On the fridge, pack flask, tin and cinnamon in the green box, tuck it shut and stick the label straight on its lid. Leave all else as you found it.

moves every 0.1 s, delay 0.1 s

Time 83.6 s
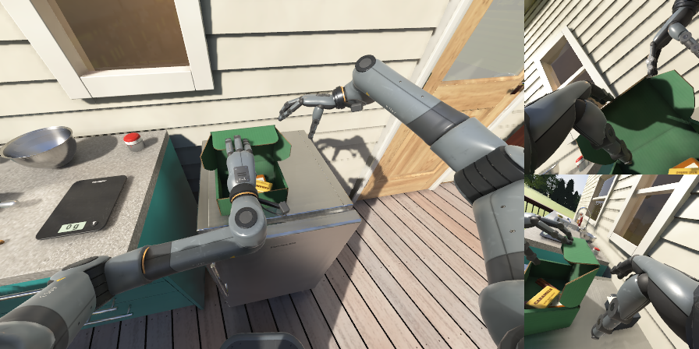C545 R534580388456590498417460538096t516487622i529605624m506607625r482607621e599553298 L489589353483552584511585449096t517513622i528400626m506393625r482393621e416604276 E499545

L498520506i500496499
L499512505i501495498
L499503502i500496498
L500486497i500497499
L501472495
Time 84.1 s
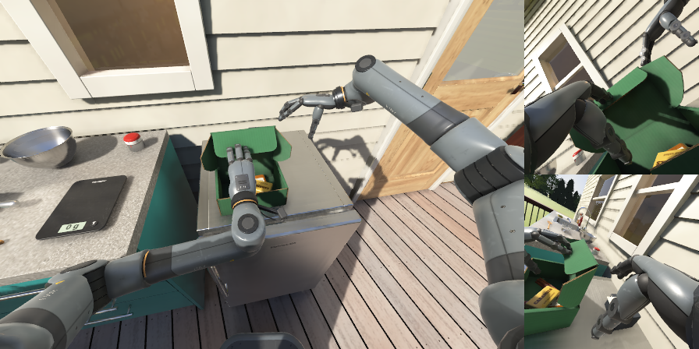C545 R534580388456590498417460538096t516487622i529605624m506607625r482607621e599553298 L489596355483553583511585449096t517513622i529397624m506392624r482393621e415605275 E499545

L501464498i500496499e503493511
L500463502e503490514
L499463503e504491514
L499466501i500499500e505493512
L500478500
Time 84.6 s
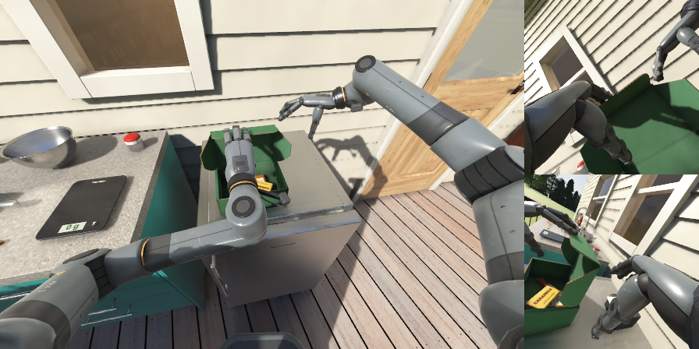C545 R534581388456590498417460538096t516487622i529605624m506607625r482607621e599553298 L489579354483553583511585448096t517513622i529394624m506393625r482393621e417602280 E499545

Li500499500
L500499500
Li500501500
R498500500 L499499501499501500500
R488501498 L495494502493504501500
